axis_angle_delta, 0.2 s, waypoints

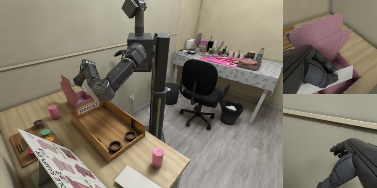R 260 -441 204, 56 32 -76, 75 -59 30, 81, tips 13 -10 103, 18 89 104, 3 90 105, -10 90 102, -24 88 86. L 476 115 186, 9 -62 -78, -83 -48 29, 0, tips 13 -29 104, 20 -41 105, 6 -41 105, -8 -35 50, -18 -34 45. Base. Camera 69 1118 682, -3 -86 -51, -100 3 1

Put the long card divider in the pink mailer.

right position: 0.0 0.0 0.0; rotation: -0.02 -0.78 0.63 0.1; thumb: 0.0 0.0 0.0; index: 0.0 0.0 0.0; middle: 0.0 0.0 0.0; ring: 0.0 0.0 0.0; little: 0.0 0.0 0.0
left position: 2.8 -1.8 -4.3; rotation: 0.66 -0.47 0.59 13.8; gripper: 0.0; thumb: 0.1 -0.7 -0.2; index: 0.0 0.1 -0.1; middle: -0.1 0.2 0.0; ring: 0.0 0.0 0.0; little: 0.0 0.1 0.1
base: 0.0 0.0 0.0
